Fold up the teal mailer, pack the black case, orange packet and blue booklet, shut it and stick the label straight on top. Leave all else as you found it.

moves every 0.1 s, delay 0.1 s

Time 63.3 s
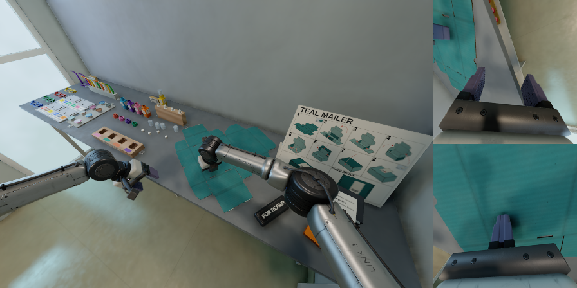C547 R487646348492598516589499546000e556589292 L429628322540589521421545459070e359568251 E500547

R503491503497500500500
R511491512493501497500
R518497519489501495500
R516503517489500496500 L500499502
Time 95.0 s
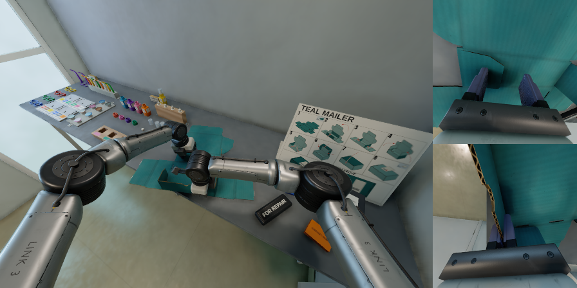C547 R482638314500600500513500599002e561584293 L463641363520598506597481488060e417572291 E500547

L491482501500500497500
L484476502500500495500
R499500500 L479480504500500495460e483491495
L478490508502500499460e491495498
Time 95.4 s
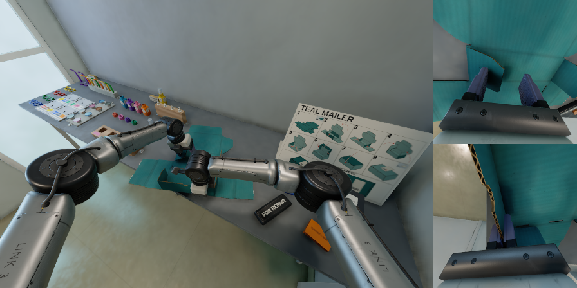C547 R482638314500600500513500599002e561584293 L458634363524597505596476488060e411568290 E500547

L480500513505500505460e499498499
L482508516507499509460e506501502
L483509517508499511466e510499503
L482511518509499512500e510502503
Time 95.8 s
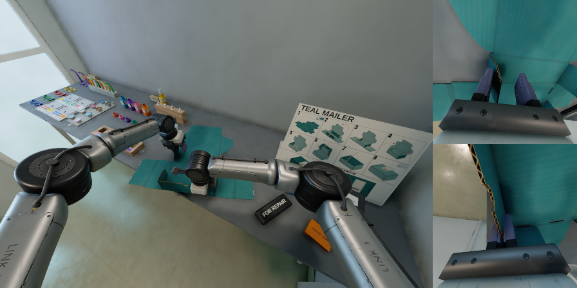C547 R482638314500600500513500599002e561584293 L449635369516598513598485487034e413568290 E500547

L483510517508499512500
L489507510505499508500
hold
hold
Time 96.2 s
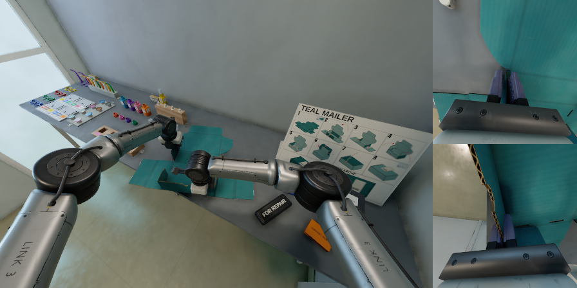C547 R482638314500600500513500599002e561584293 L444638375503597522599500487014e415569291 E500547

L500499500500500500492
hold
R500500500500500500500
L497500501
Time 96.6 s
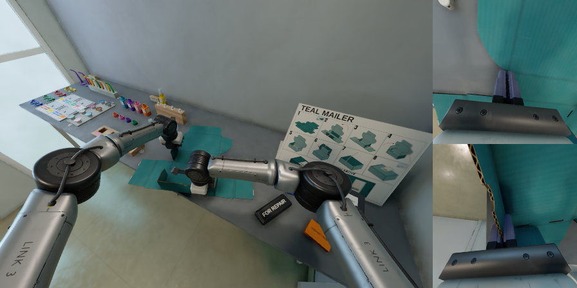C547 R482638314500600500512500599002e560584293 L444638374503598522599500487003e415569291 E500547

hold
hold
hold
L496496497
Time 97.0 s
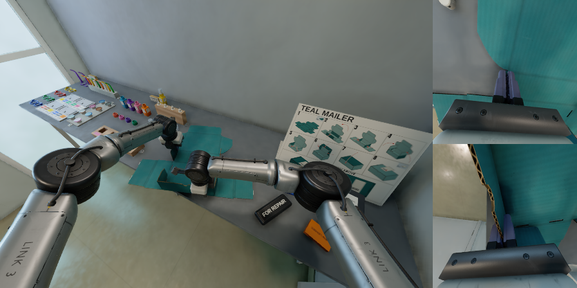C547 R482638314500600501512499599002e560584293 L444638375503598522599499487003e415569291 E500547

L495491493500500501500
L495488487499500501500
L497489482
L497490477498501500500
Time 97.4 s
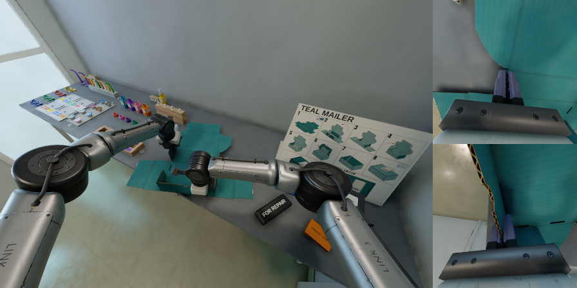C547 R482638313499600500510500600002e561584293 L442634370502597522599500489003e409564289 E500547

L498492474497501500500e481481492
L498495472
L498498471496502501500e479492490
L498503470e478499490
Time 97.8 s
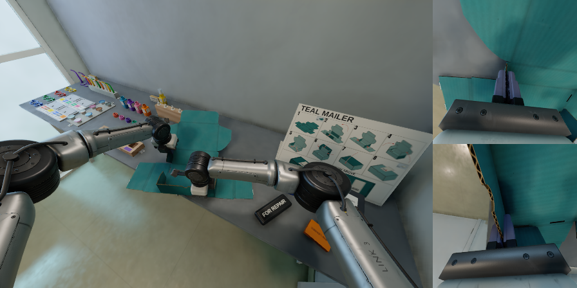C547 R482638313500600498509502600002e561584293 L441631360503598521599500489004e400557285 E500547

L498508469496502501500
L498514471496502501500
R501499504 L498520474496502501500
L498523479
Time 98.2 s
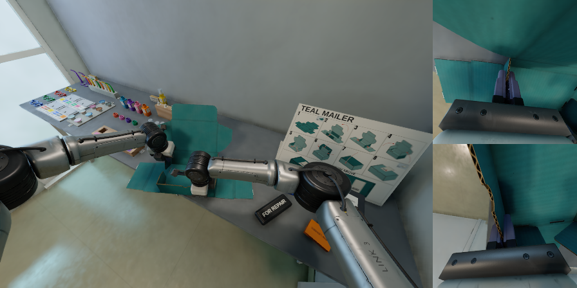C547 R482638313500600499509501600002e561584293 L440633350503598519599499488003e393557281 E500547

L498523485497501502500
L499523489
L499521493
L499516496
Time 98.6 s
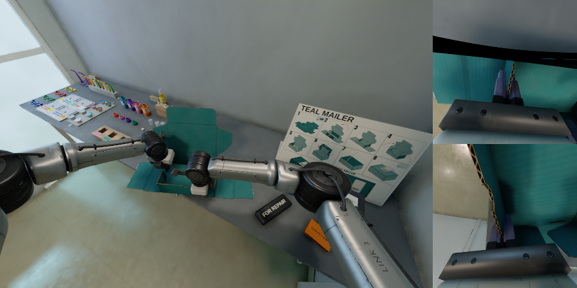C547 R482638313500600499509501600002e561584293 L440639346503598518599499488003e391559281 E500547

hold
hold
hold
L498510496497498501500
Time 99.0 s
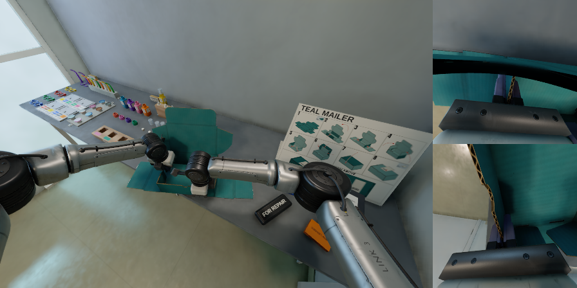C547 R482638313500600499509501600002e561584293 L440640346503598518599499488003e391560281 E500547

L497512494497497501500
L496512492497497501500e497511500
L496511492497498501500e496511499
L496510493497499501500e497509499
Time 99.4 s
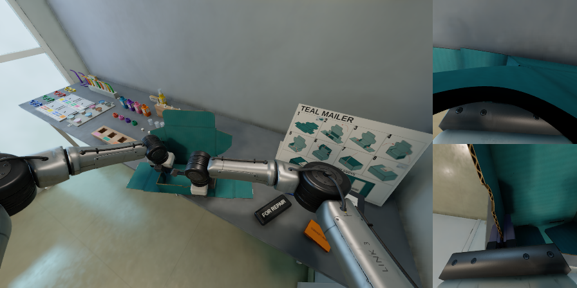C547 R482638314500600499508501600002e560584293 L439642344502599516600499490003e390562280 E500547

hold
hold
hold
L496507495496498501500
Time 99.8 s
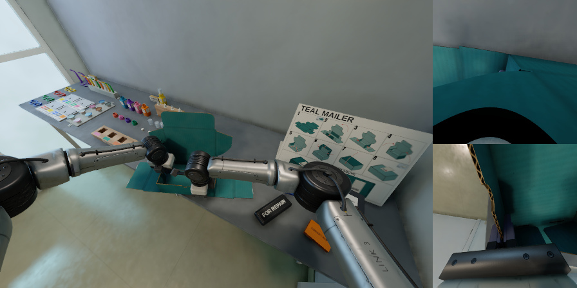C547 R482638314500600499509501600002e560584293 L439643344502599516599499490003e390563280 E500547

L497507495495498501500
L497507495495498501500
R500500501501505500520 L497507495495498501500
hold
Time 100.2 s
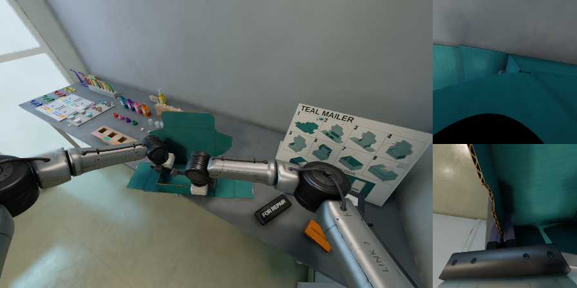C547 R482638313500600499509500600002e560584293 L439643344502599513600499491003e391563281 E500547

L497506496
L497505497
R501497502 L498504497
R501481502
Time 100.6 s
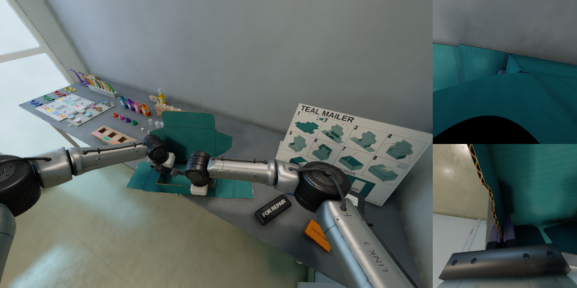C547 R482638313500600500509500600002e560584293 L439642344501599512600500491003e391563281 E500547

R501465502501505500530
R502465502501510500500 L498504497
R502474501500515500500
R505484502500525500500e506490500
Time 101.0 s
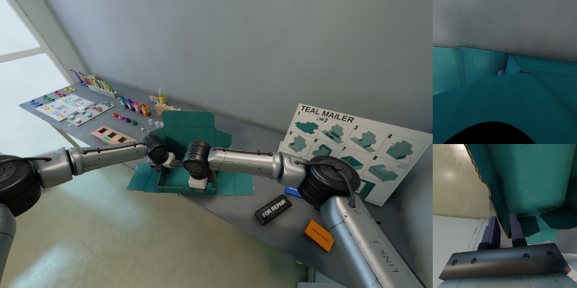C547 R482625314500600500521500598030e561578294 L439642343501599511600499492003e391563281 E500547

R508491504500534501500e507493500
R509497505500537501500
R509500505500538500500
R508501504500538500500
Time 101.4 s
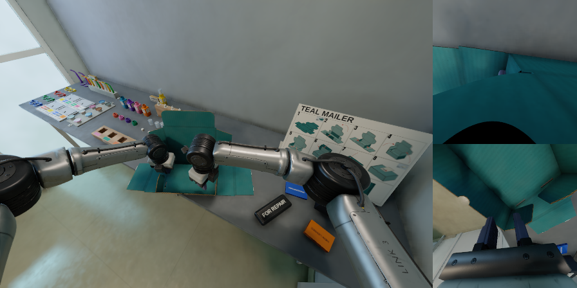C547 R486622317500600500568500573032e565576293 L439642343501599511600499492003e391563281 E500547

R509500504500538500500
R509500504499538500500
R509500504500537500500e507500499
R508500504500537500500e507498499
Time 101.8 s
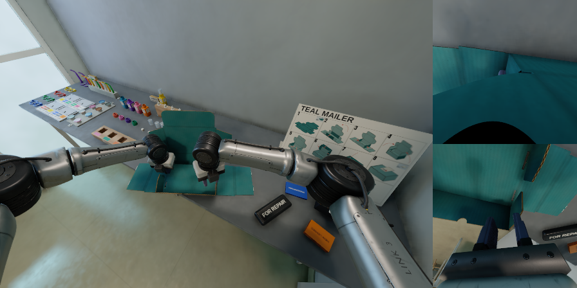C547 R490622319500600500597500526032e568577293 L439643343501599511600499492003e391563281 E500547

R508502504500535500496e507498499
R505513502500523500500e504506499
R502524500
R500530499
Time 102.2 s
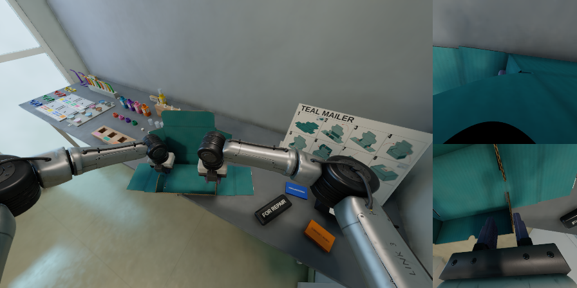C547 R493627320500600500600500492032e569579292 L439642343501599511600499492003e391563281 E500547

R500531499
R501529500500500500494
R501526502
R501517509
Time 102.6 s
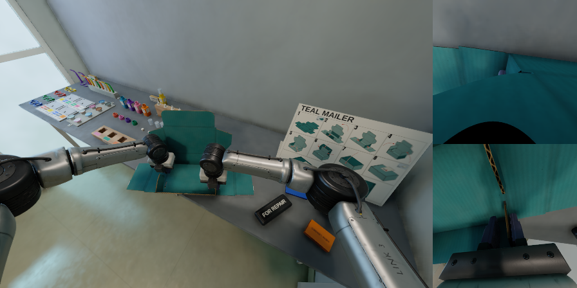C547 R493639321500600500600500492022e569586292 L439642343501599511600499492003e391563281 E500547

R501510514
R501507517
R501508516
R501506512
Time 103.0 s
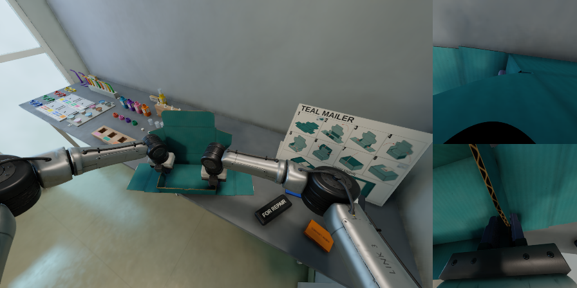C547 R493642327500600500600500492022e567588292 L439642343501599511600499492003e391563281 E500547

R501504507500500500478
R501502503
hold
hold
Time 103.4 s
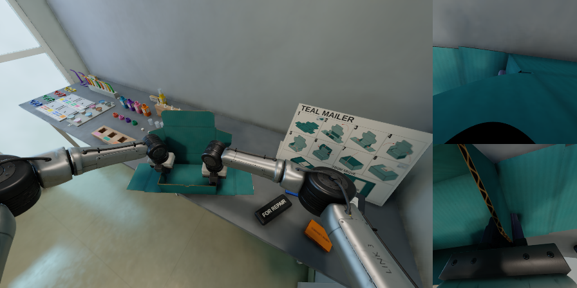C547 R494643330500600500600500492022e565588292 L439642343501599511600499492003e391563281 E500547

hold
hold
hold
hold
L499504498
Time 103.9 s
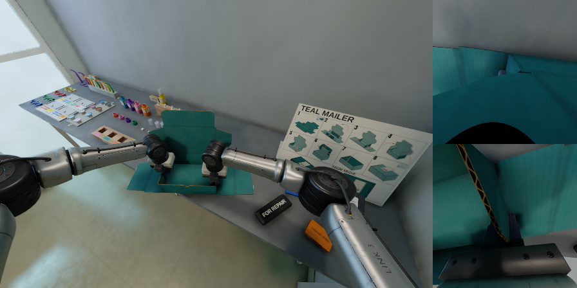C547 R494643330500600500600500492008e565588292 L439642343501599511600499492003e391563281 E500547

hold
hold
R496501500501501500500
hold
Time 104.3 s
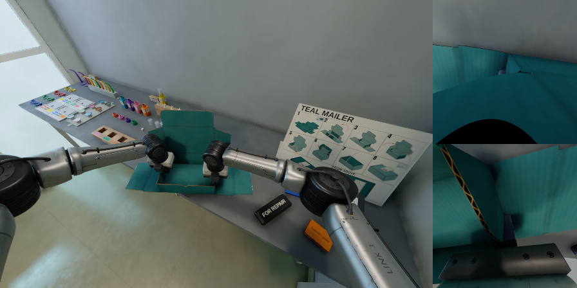C547 R495643330500600499600500493002e566588292 L439642344501599511600500493003e391563281 E500547

hold
R498501500501500500500 L501505495498500501500
R499501499501498500512 L500507493497499501500
L500509492496499501500
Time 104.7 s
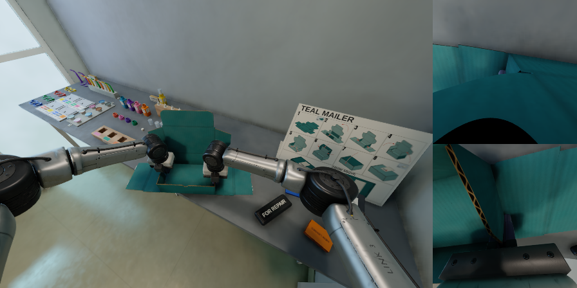C547 R494643330500600500600500496002e566588292 L439642343501599510600500495003e391563281 E500547

L499510491495499501500
hold
R500502499500500500500 L499510492
R500502502
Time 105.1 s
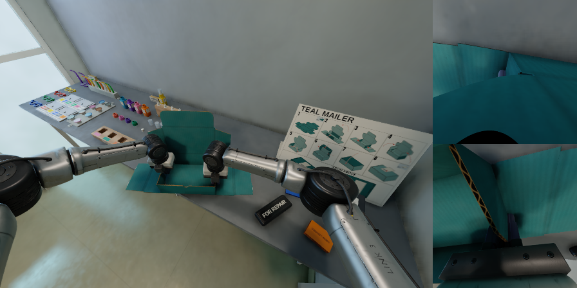C547 R494643330500600500600500496014e566588291 L439643343501600509600500495003e391563281 E500547

R501501505
R501502508
R501502508
R501502507
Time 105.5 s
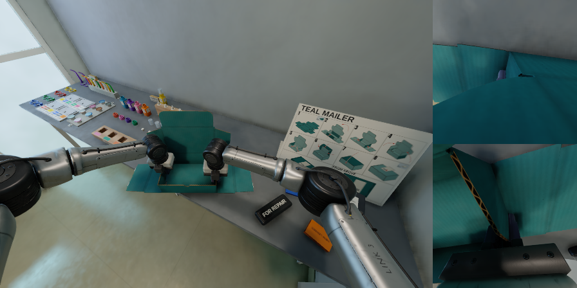C547 R494643333500600498600500496014e565588292 L438643342501600508600500496003e391563281 E500547

L501509496497500501500
R501503502
R501503500
R501503499 L501508496497500501500
R501501496501496500500e503496500 L500506497498498501500
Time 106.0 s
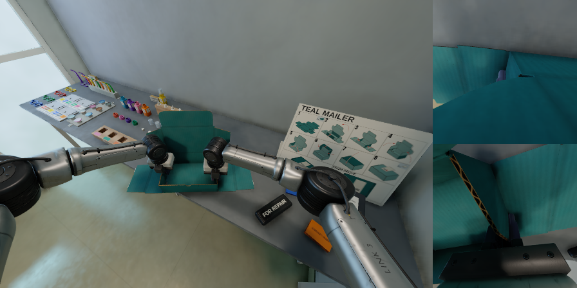C547 R495643334500600499600500496014e565588292 L438643342501600508600500496003e391563281 E500547

R501499492501493500524 L499505498498497501500
R500500493501495500500 L498504498
R500501496
hold
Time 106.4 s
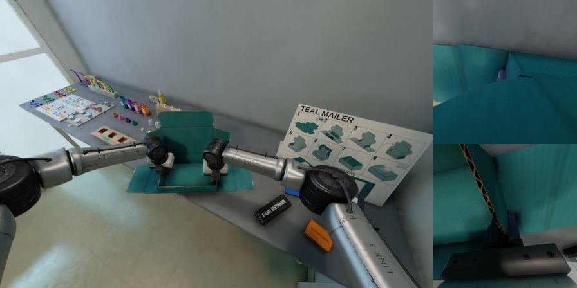C547 R495642332500600500600500502014e565587292 L438643342500600508600500499003e391563281 E500547

hold
hold
hold
hold
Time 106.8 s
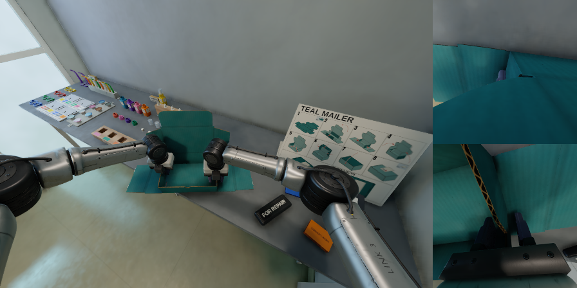C547 R495642332500600500600500502038e566587292 L438643342500600508600500498003e391563281 E500547

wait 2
R499502499
R499503503
R499503506
R499503508
R499502508
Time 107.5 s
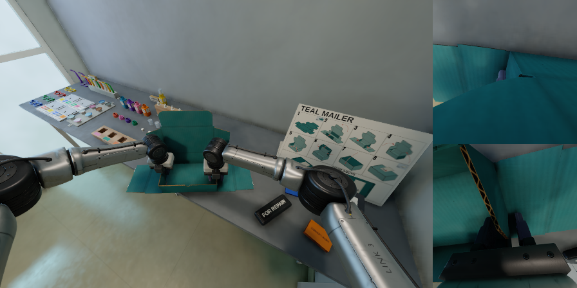C547 R495643334500600500600500502038e564587292 L438643342500600508600500498003e391563281 E500547

R499502507
R499502505
hold
R499501500
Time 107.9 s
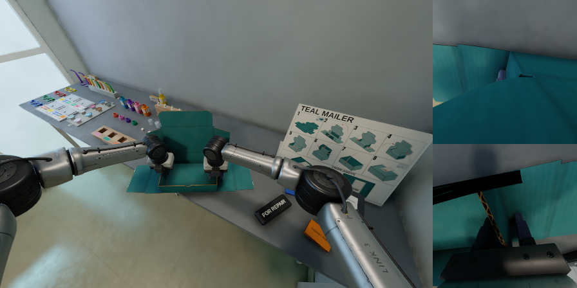C547 R494644337500600500600500502038e562588292 L438643342500600508600500498003e391563281 E500547

hold
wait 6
R501497493
R502493487500499500500
R501493483
